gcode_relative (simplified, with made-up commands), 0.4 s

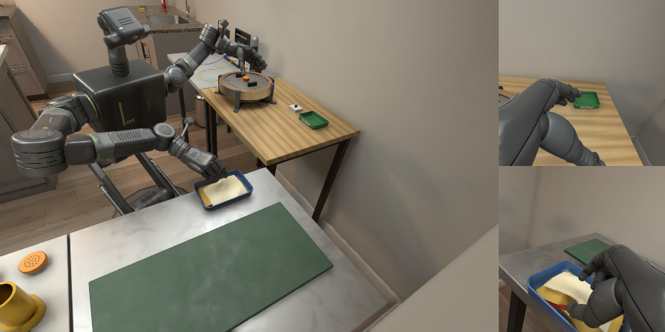R 560 7 64, 37 38 -85, 92 0 40, 22, tips 15 21 124, 15 72 125, 7 43 73, -10 40 65, -21 40 57. L 374 413 280, 74 -7 -67, -19 -98 -11, 96, tips 15 12 123, 21 -106 124, 4 -106 125, -13 -107 122, -28 -104 102. Base. Camera 1001 -436 643, -44 62 -65, 78 63 6

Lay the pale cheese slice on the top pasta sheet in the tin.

T1 G91 G1 X-15.6 Y3.2 Z34.5 A0.0 B0.0 C0.0 S20.7
T1 M100 (thumb) -0.2 0.9 -0.1
T1 M100 (middle) 0.0 -0.1 1.2
T1 M100 (ring) 0.1 0.1 1.2
T1 M100 (little) -0.2 0.0 1.2
